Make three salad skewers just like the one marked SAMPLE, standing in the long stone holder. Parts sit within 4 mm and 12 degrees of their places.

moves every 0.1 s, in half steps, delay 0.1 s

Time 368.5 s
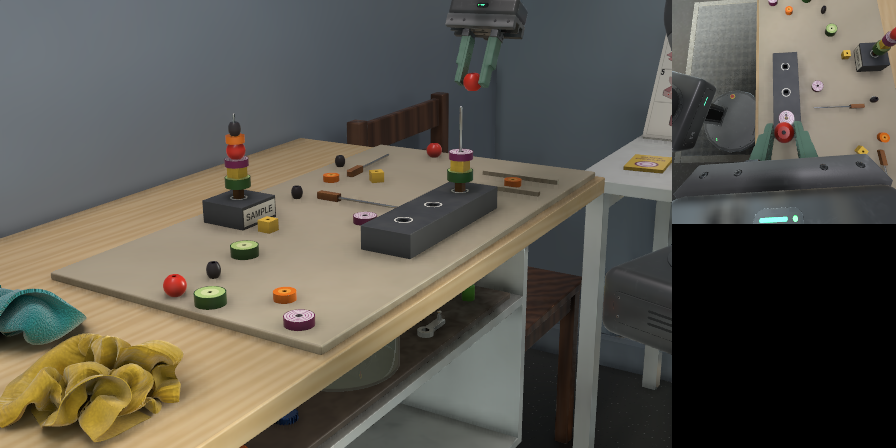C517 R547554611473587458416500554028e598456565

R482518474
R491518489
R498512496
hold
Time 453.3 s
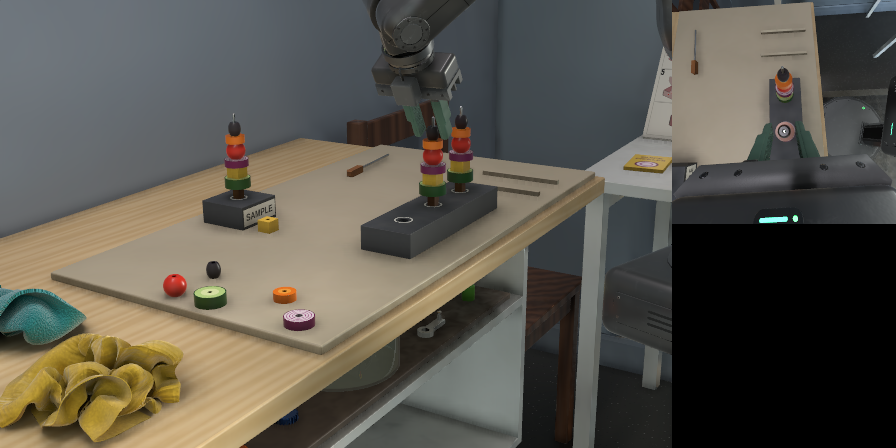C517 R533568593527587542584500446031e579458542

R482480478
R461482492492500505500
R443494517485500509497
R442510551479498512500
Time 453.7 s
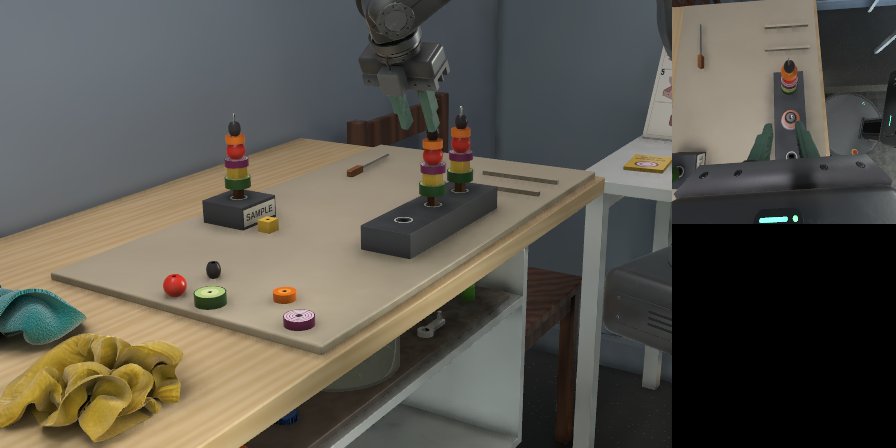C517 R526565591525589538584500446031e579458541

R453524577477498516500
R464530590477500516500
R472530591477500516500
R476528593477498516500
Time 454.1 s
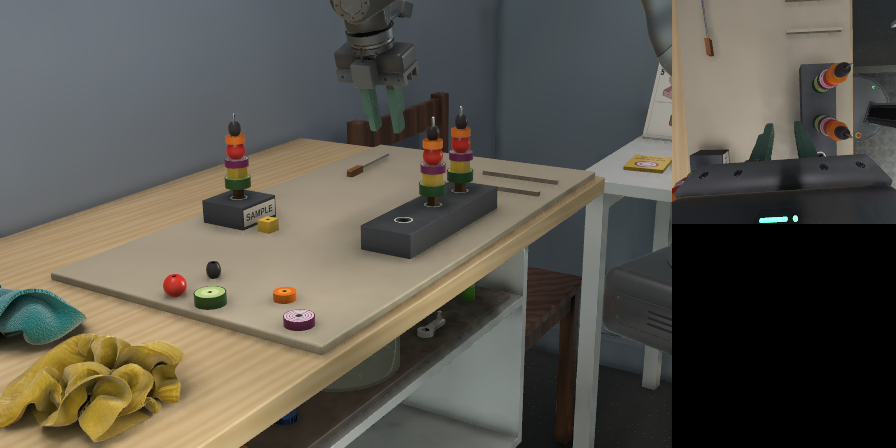C517 R516569607515596522584499446028e572462551

R482528594477498516500
R486530594477500514500
R488530593477500514500
R490528593479498516500
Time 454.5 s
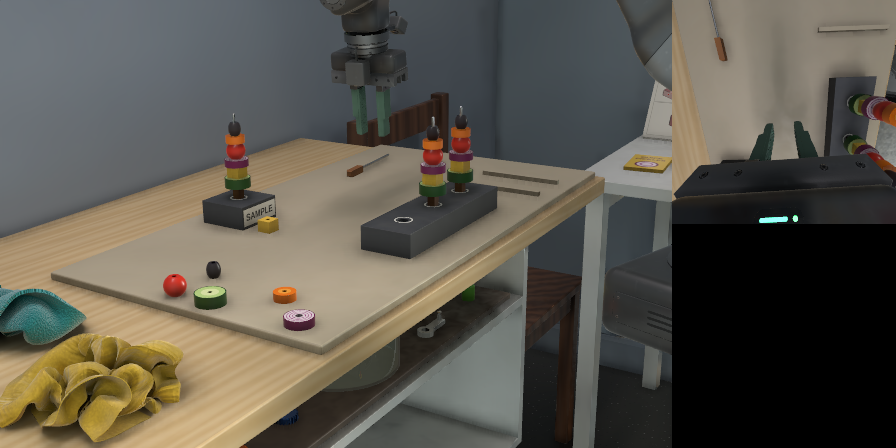C517 R512577631503600502585499447028e565473572

R492528593479498516500
R492528593477500514500
R493528595477500514500
R492528593479500514500
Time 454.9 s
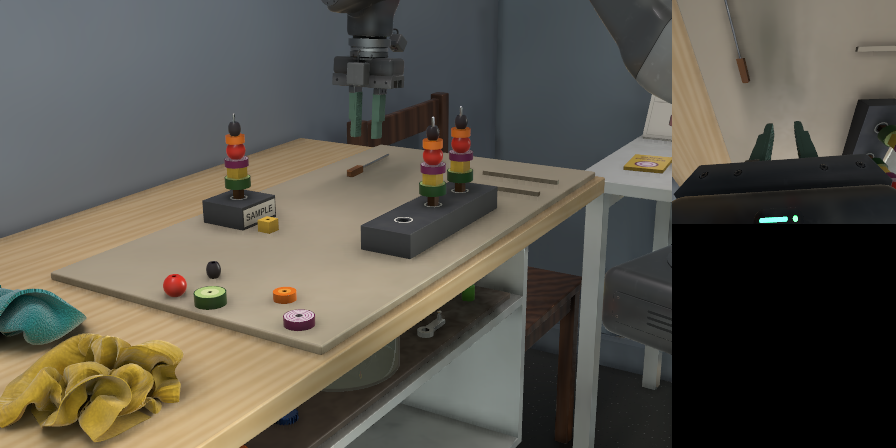C517 R510582649493599487585499448028e563482586

R492528589479500514500
R493526579481498512500
R494524567483500510500
R496522547489500507500
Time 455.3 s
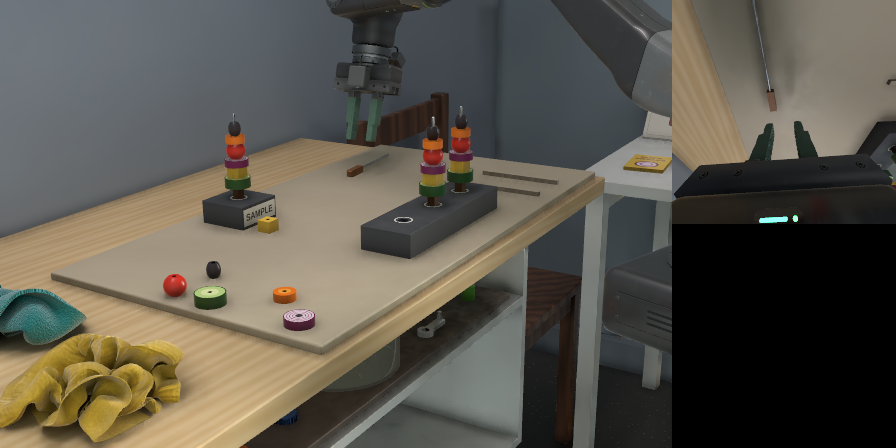C517 R508587668484595472586499448028e562502605

R499522530493500507500
R499516514
R500510504
R500504498
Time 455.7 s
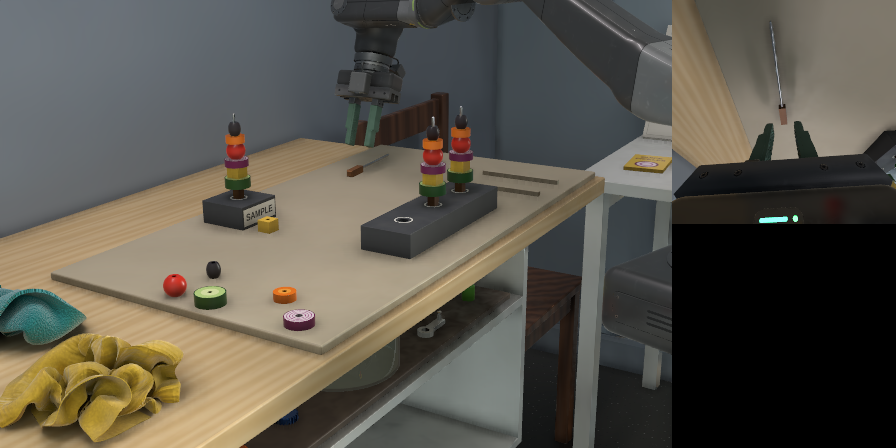C517 R508591674481593468586500448028e561514613

hold
R502502498
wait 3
R502500496
R500498496
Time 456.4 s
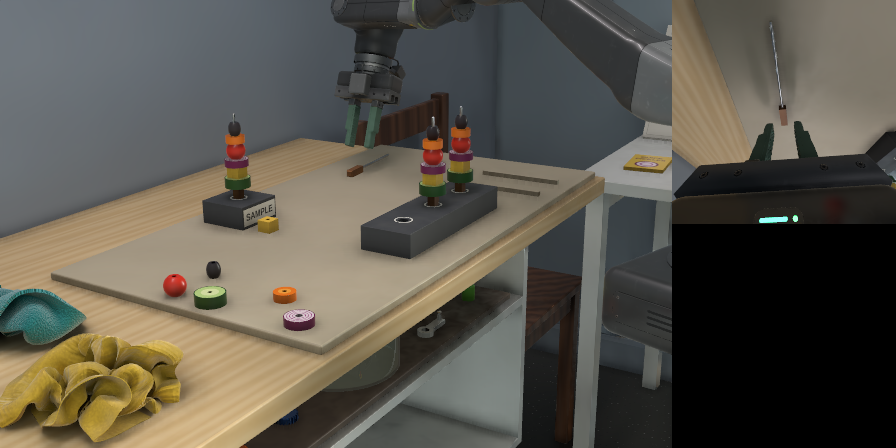C517 R508592674481593468586500448028e561514613

hold
hold
R502502498
hold
R502508498
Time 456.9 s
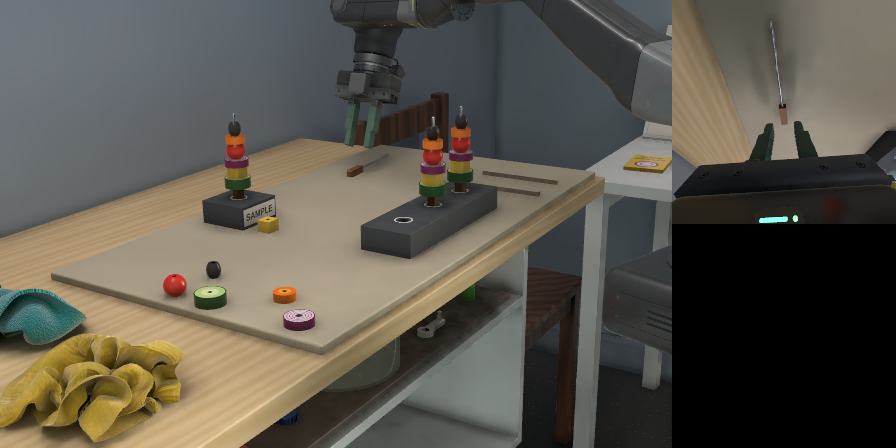C517 R508592674481593468586500448028e561514613

R502518500500498500500
R502532500
R502542500
R502540498
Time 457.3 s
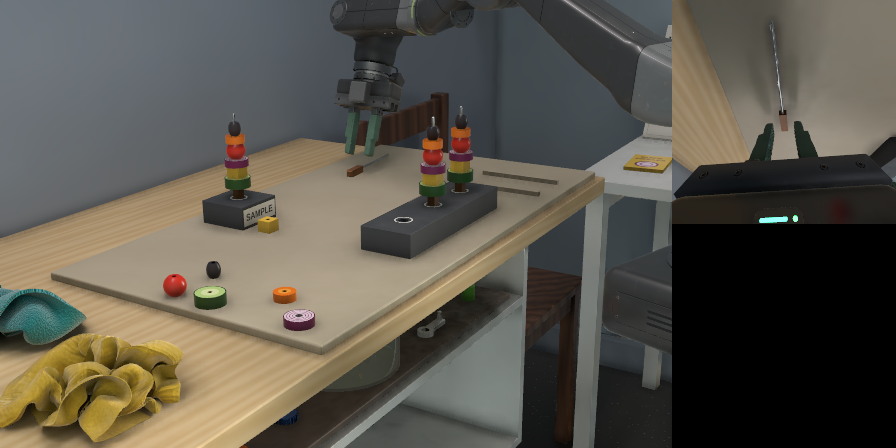C517 R508596674481593467586500449028e561516614

R500530498
R500518498
hold
R502502498
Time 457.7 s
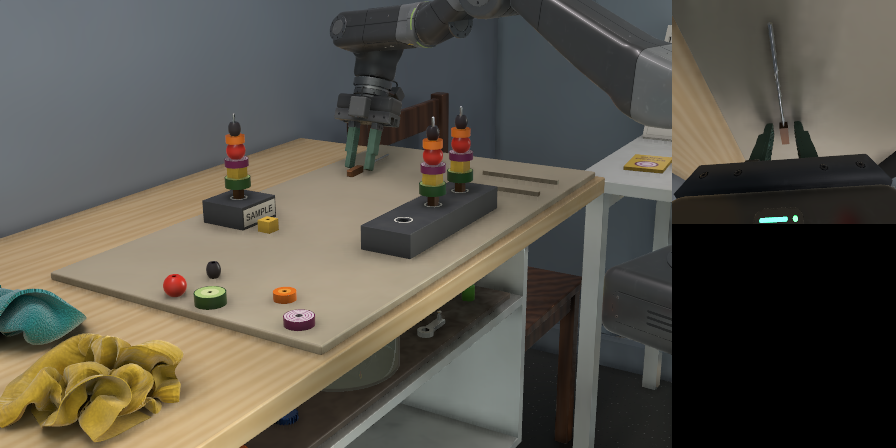C517 R508602674481593467586500449028e560519615

R502500498500500500472
hold
hold
hold
hold
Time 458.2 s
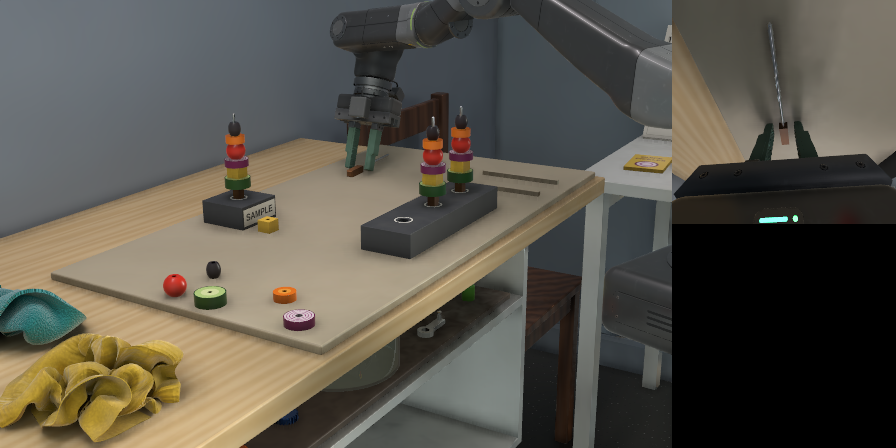C517 R508602674481593467586500449011e560519615

hold
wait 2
R501482494502500500500
R503464488506500497500
R505454467513500493500
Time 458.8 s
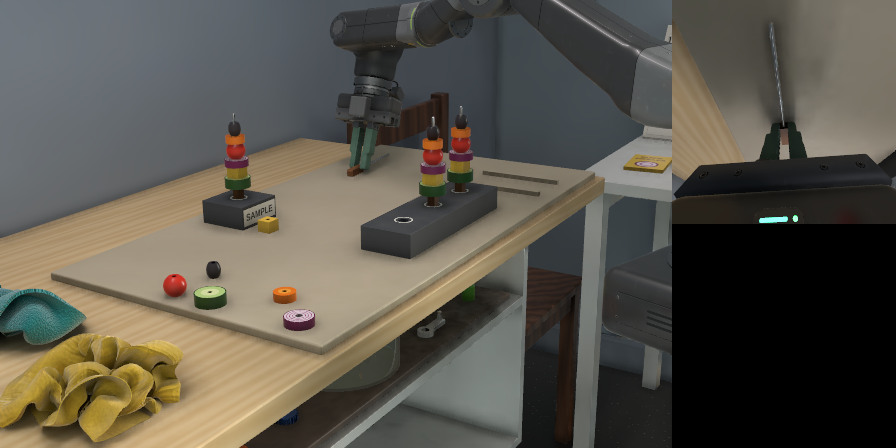C517 R508601674481593468586500449010e560518614

R509458445523500486500
R510468431529502483500
R511482427530502481500
R512490429530502481500
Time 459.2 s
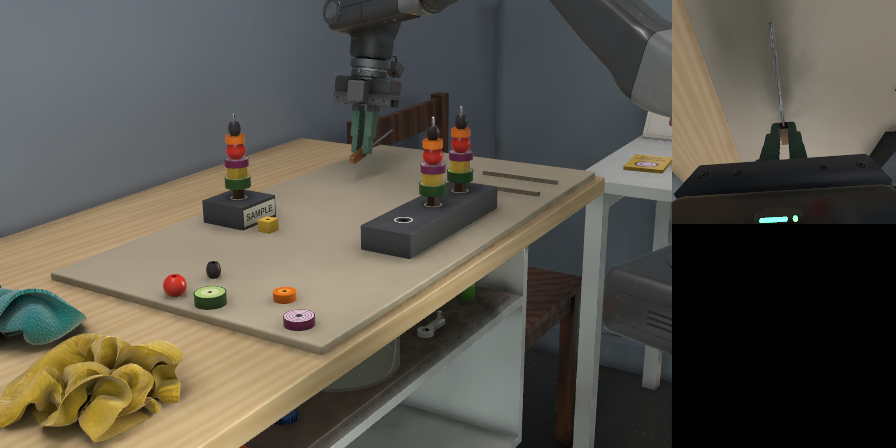C517 R509592663489598482586500448010e560499601

R509490427530502481500
R511490427530502481500
R511490427530502481500
R511490427530502481500
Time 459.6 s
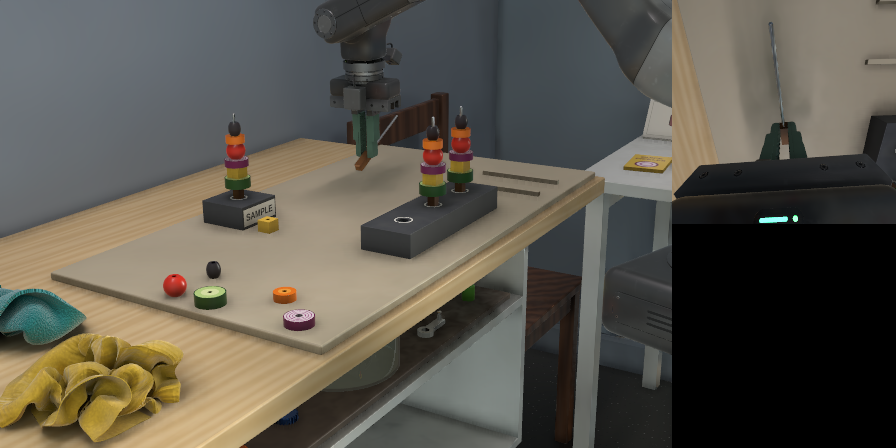C517 R511590648503600505585500447010e559484584

R511490427530502481500
R511492427530502481500
R511492427530502481500
R512490429530502481500
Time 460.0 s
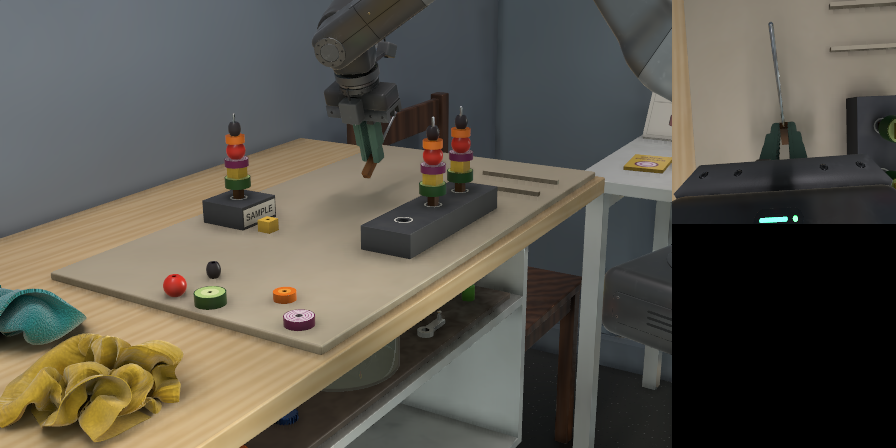C517 R513587632518594528584500446010e557477569

R514490428530502479500
R514492428530502479500
R513492426530502481500
R513490426530502481500
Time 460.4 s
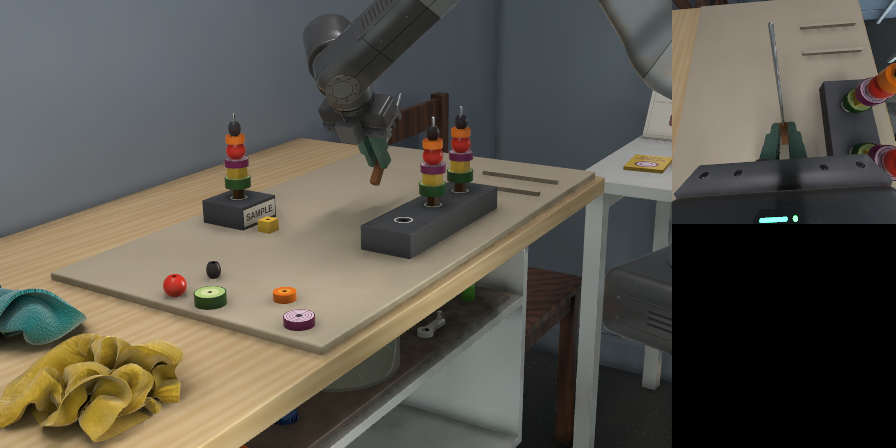C517 R515585616532581548583500445010e553476556

R514490428528502479500
R512492429528504479500
R513492426530504481500
R515492418528502481500
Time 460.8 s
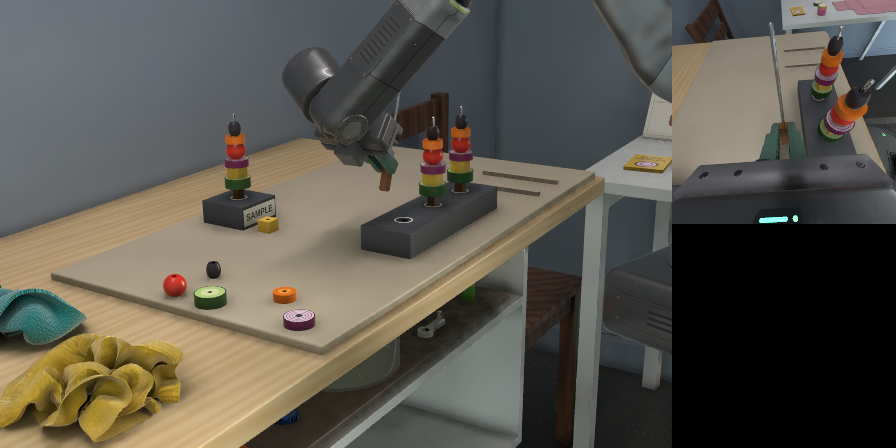C517 R517582600544563564583500444010e547479543

R514492414526502482500
R515494420521502484500
R514500430515502489500
R510510451507502493500
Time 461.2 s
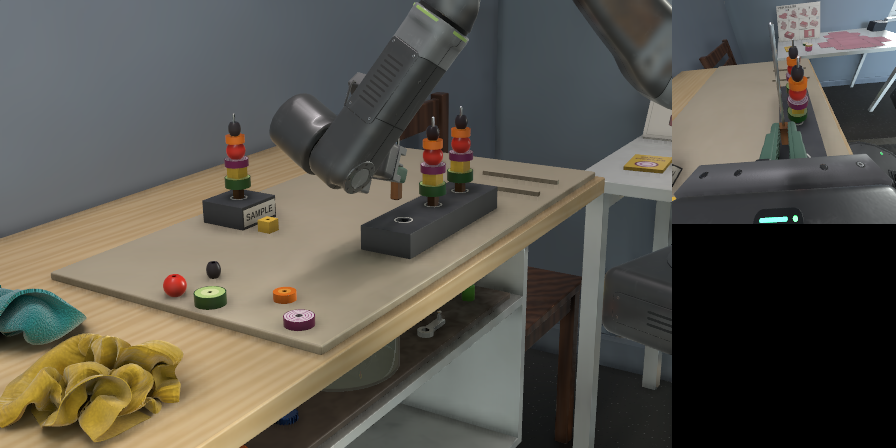C517 R519580582552543574582500443010e542484530

R505520469504502498500
R503518488
R504512496
hold
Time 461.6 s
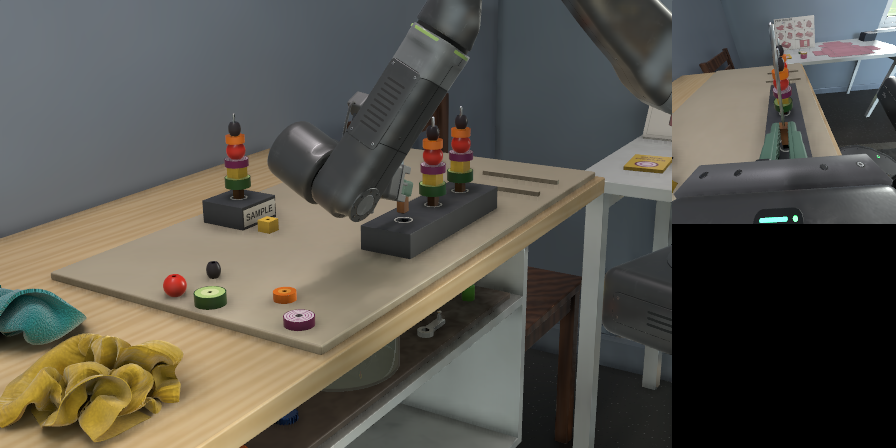C517 R520583574554537576582500442010e539488524

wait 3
R502502502
R502502504
hold
hold
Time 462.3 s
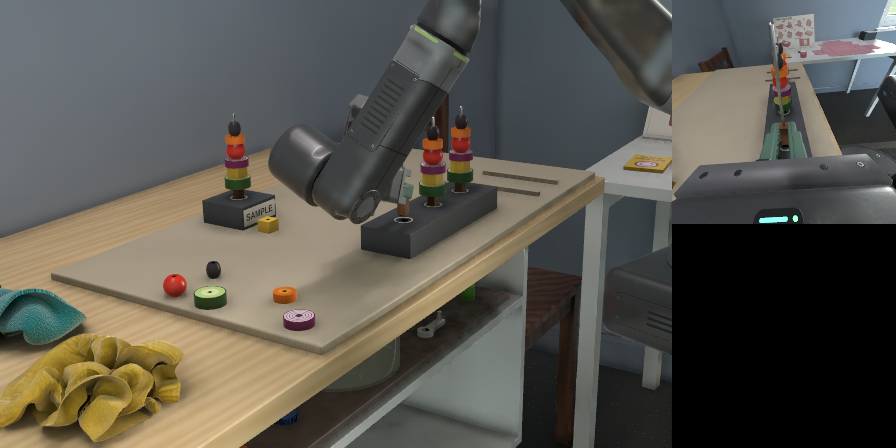C517 R520584574554538575582500442010e539488524

R502502500
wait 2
R502508500
R502516500
R502524500
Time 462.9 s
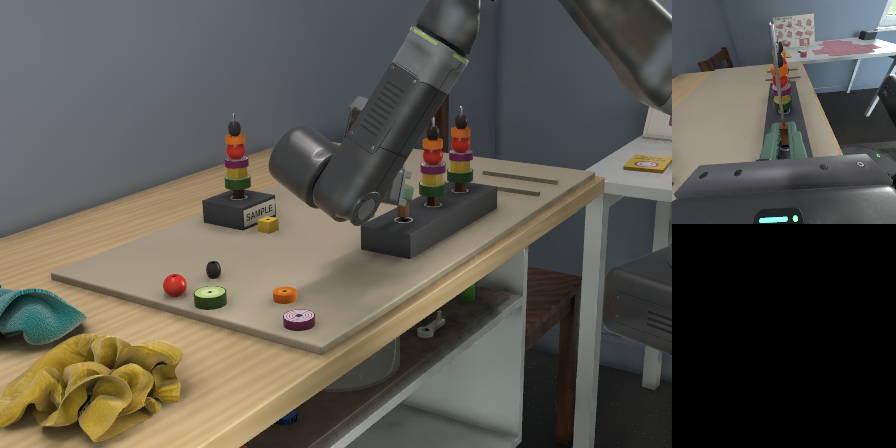C517 R520585574554538576582500442010e538488524

R502528500
R502530500
R502526500500500500517
R502516500
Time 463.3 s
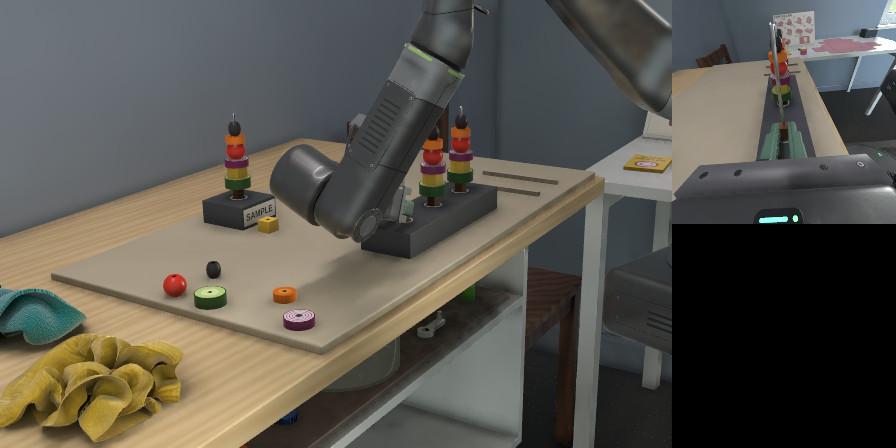C517 R520591574554538576582500442010e535493523

hold
hold
hold
hold
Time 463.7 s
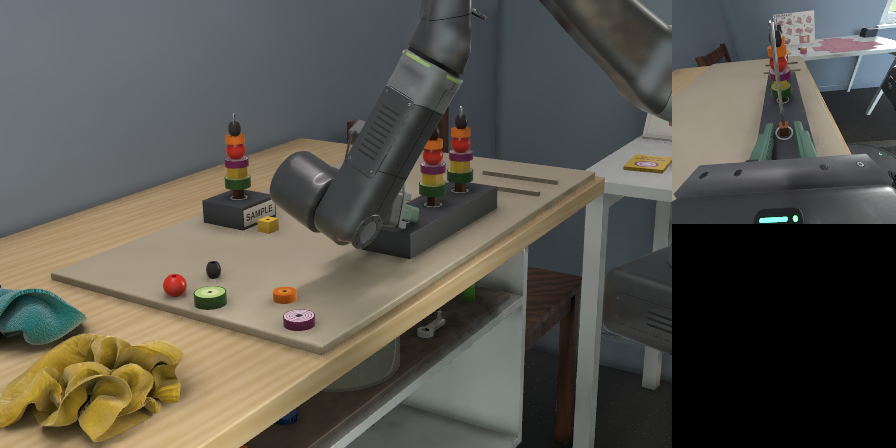C517 R520592574554538576582500442027e535494523

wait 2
R493490489
R482480474498498500500
R466476457494494503500
R451478448493488507526
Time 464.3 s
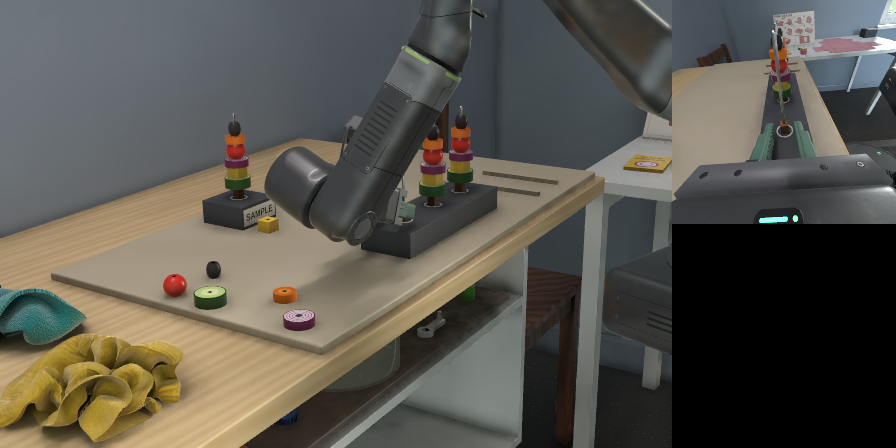C517 R518589571553538576582500442027e536493522

R441486445487482509500
R435496448481478510500
R431502450479474510500
R431506450479474510500
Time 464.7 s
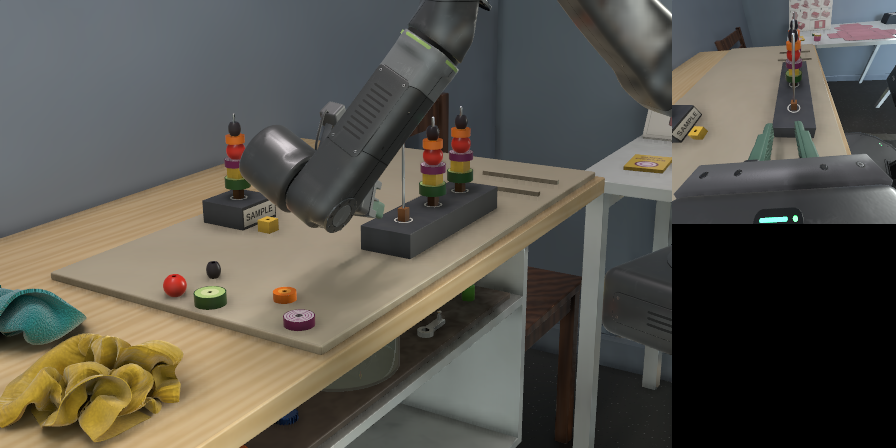C517 R505586560541549577588500453040e539490515

R433506448479474508500
R433504450479474508500
R431504450477474508500
R431504450476474506500
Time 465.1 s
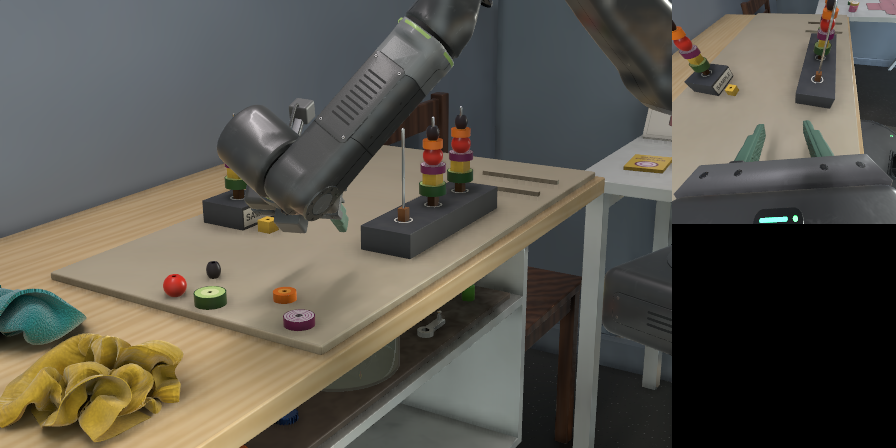C517 R489587549522563575596499472053e541489511

R431504450476472504500
R433504450476472504500
R435504452476474502500
R436504454478476500500
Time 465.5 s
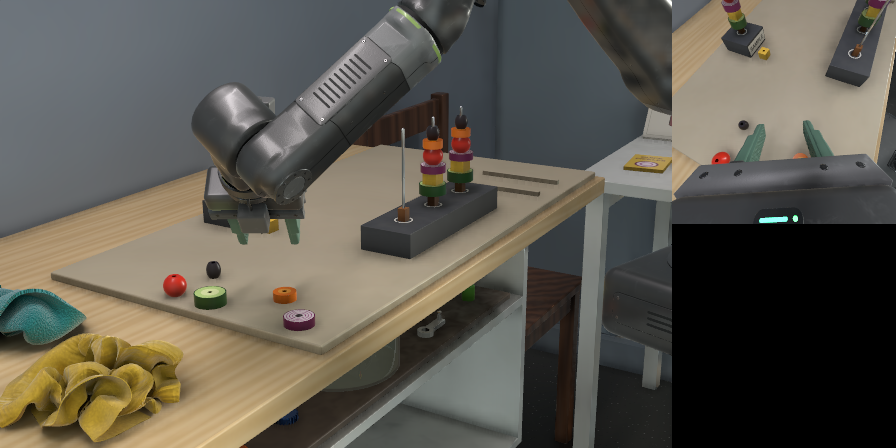C517 R474588538506576565600500492053e541489509

R444504459480478500500
R453506464484482501500
R466510475488486501500
R478516484492490501500
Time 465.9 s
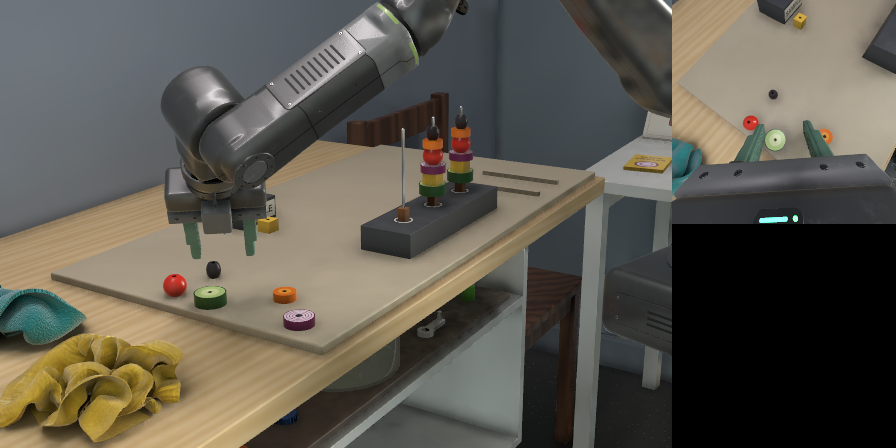C517 R461588529496585553600500508053e539492508

R491514493496496500500
R498510498
R502504500498500500500
hold
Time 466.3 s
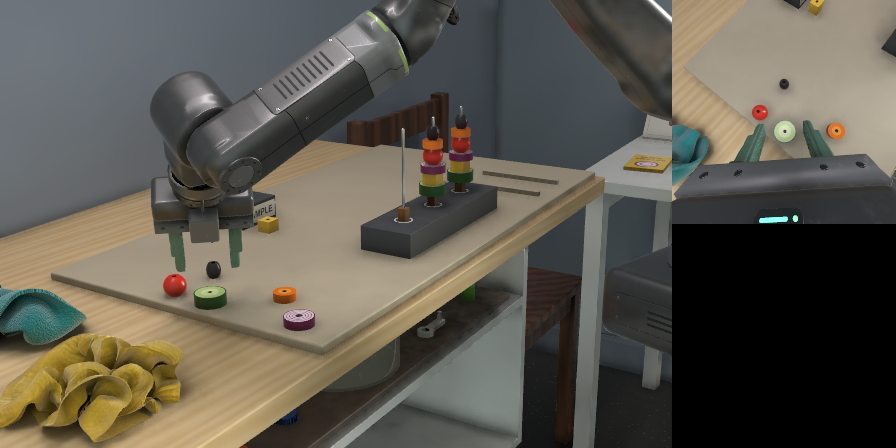C517 R457591526494586550599500513053e538494507

hold
hold
R500512502500500500497
R500526502500500500496
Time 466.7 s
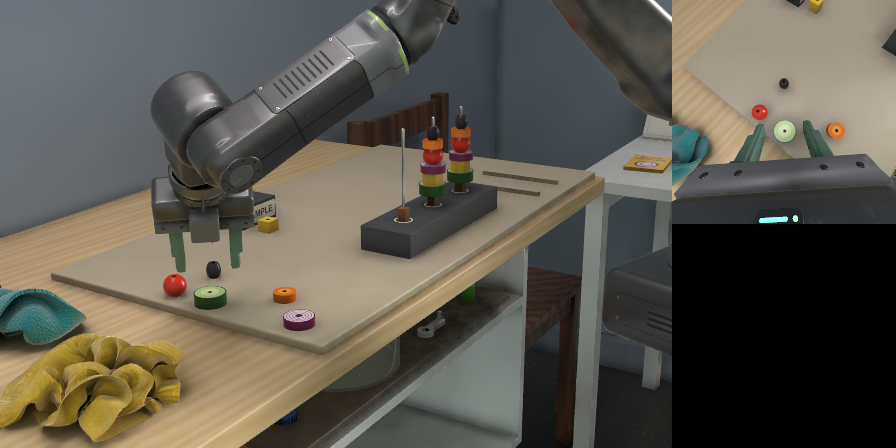C517 R457591526494587549599500513053e538494507

R502538502
R502542502
R502536500
R502524500500500500497
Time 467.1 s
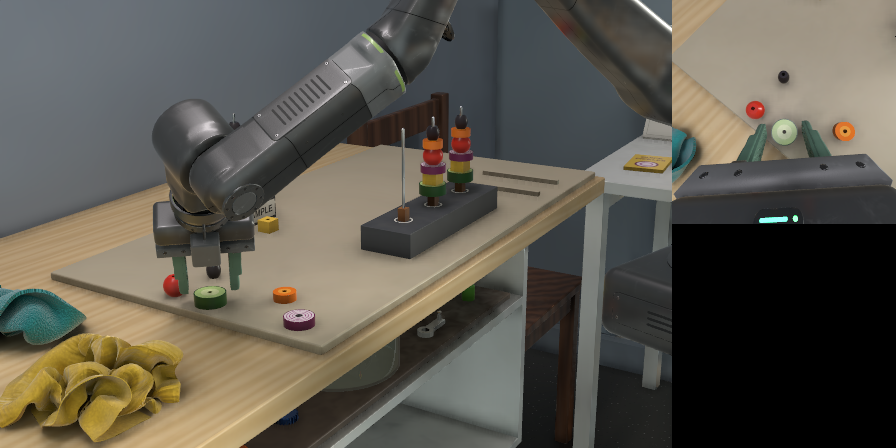C517 R457599527494587549599500512049e535497507

R504512500
hold
R502502500
R502502500500500500497
